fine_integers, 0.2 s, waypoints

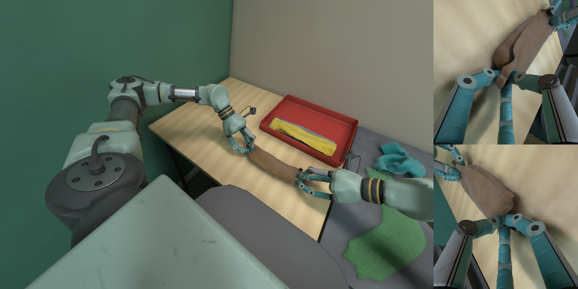R 434 -30 32, 4 75 -67, -4 -66 -75, 1, tips 0 -10 146, 6 0 147, -9 3 148. L 435 176 31, -2 -74 -67, -3 -67 74, 4, tips 0 11 144, 9 -4 143, -8 -4 142. Base. Camera 84 49 480, 49 41 -77, 64 -77 0
43364,-2956,3242,-22978,598,-237,92,0,-1024,14631,616,10,14708,-859,260,14752,43467,17556,3127,23007,-422,-134,364,0,1144,14368,883,-392,14285,-753,-366,14238,0,0,0

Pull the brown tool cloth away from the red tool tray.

43380,-2962,3643,-23160,678,-333,2457,0,1065,13314,-2200,-1318,12366,2111,-1186,12431,43496,17581,3672,23183,-388,-213,157,0,-313,13540,-1015,616,12954,1033,562,13009,-1,3,2
